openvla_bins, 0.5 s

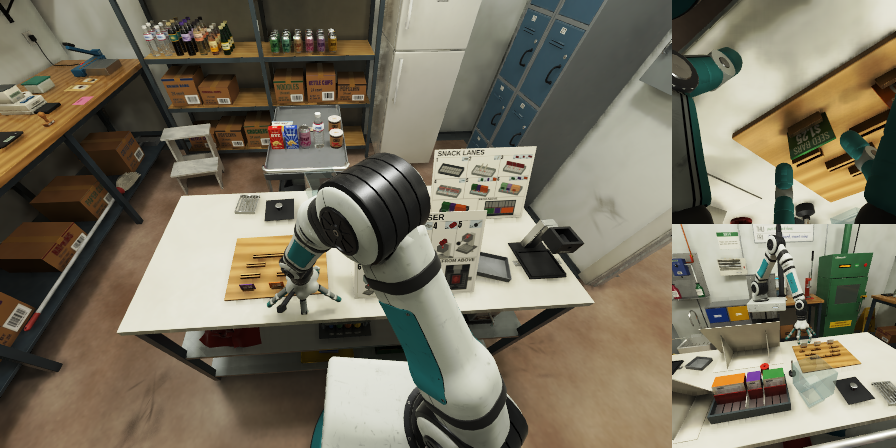R -103 227 868, -2 53 85, -8 -85 53, 105, tips 0 -61 147, 112 -36 129, 35 49 147, -35 49 147, -109 -35 133. Base. Camera 854, 0 -65 -76

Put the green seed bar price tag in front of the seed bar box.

127 133 134 128 128 128 168 128 129 128 128 128 128 127 127 128 129 127 128 128 128 128 128 128 128
